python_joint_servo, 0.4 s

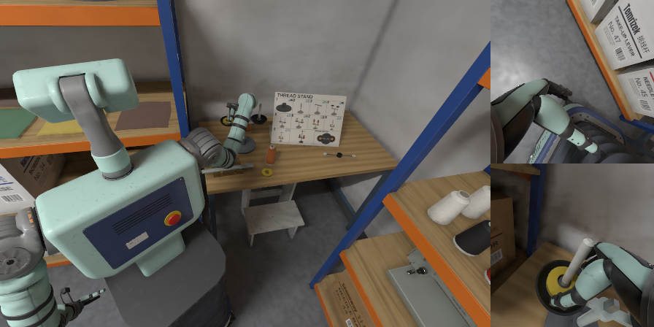R joints 23 33 66 93 76 -123 37, 383 -624 957, 24 32 -92, 82 -58 2, 41, tips 13 2 105, 12 73 106, 5 38 53. L joints -10 18 -6 53 94 -47 31, 195 261 505, 6 -90 -43, -42 -42 81, 81, tips 13 10 103, 18 -89 104, 3 -89 105. Torso joints 263. Base. Camera -426 44 1657, 50 -51 -70, -67 -74 6
right.servo_j([0.401, 0.568, 1.143, 1.619, 1.327, -2.144, 0.639])
right.gripper.move(0.041)
right.move_thumb(0.013, 0.002, 0.105)
right.move_index(0.012, 0.073, 0.106)
right.move_middle(0.005, 0.038, 0.053)
left.servo_j([-0.176, 0.312, -0.096, 0.923, 1.641, -0.814, 0.534])
left.gripper.move(0.081)
left.move_thumb(0.013, 0.010, 0.103)
left.move_index(0.018, -0.089, 0.104)
left.move_middle(0.003, -0.089, 0.105)
torso.move(0.263)
base.move(0.000, 0.000, 0.000)

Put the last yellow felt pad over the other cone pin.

right.servo_j([0.439, 0.719, 1.107, 1.654, 1.533, -2.373, 0.922])
right.gripper.move(0.044)
right.move_thumb(0.013, 0.000, 0.105)
right.move_index(0.012, 0.077, 0.106)
right.move_middle(0.005, 0.037, 0.061)
left.servo_j([-0.177, 0.312, -0.096, 0.924, 1.641, -0.814, 0.534])
base.move(0.000, 0.000, 0.001)
